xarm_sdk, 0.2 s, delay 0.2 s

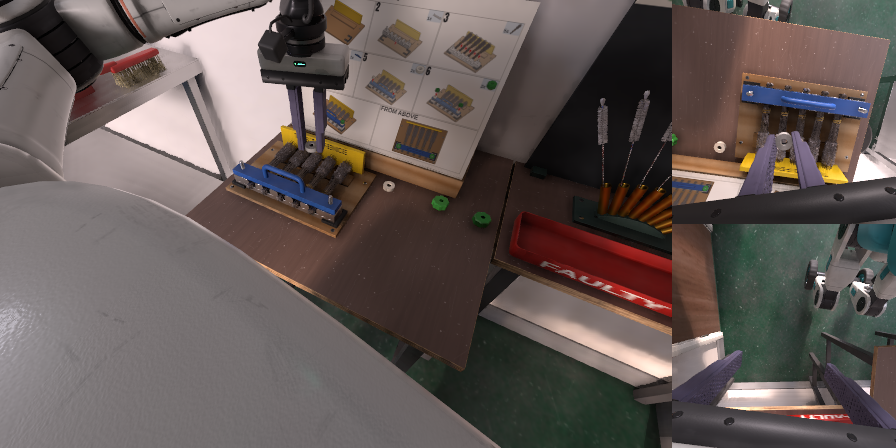R 330 -345 224, 0 0 -100, 0 100 0, 128. L 460 364 124, 1 0 -100, -45 90 0, 25. Base. Head 38 52. Camera 130 46 450, 49 38 -78, 62 -79 0
right.set_servo_cartesian([330.2, -344.9, 224.1, 179.9, 0.0, 180.0])
right.set_gripper_position(850)
left.set_servo_cartesian([460.2, 363.9, 123.6, -179.9, 0.4, -153.6])
left.set_gripper_position(163)
base.move(0.0, 0.0, 0.0)
head.move(38.0, 51.7)

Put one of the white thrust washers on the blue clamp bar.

right.set_servo_cartesian([330.1, -345.0, 223.9, 180.0, 0.0, 180.0])
left.set_servo_cartesian([405.7, 451.4, 123.0, -180.4, -0.1, -149.8])
left.set_gripper_position(0)
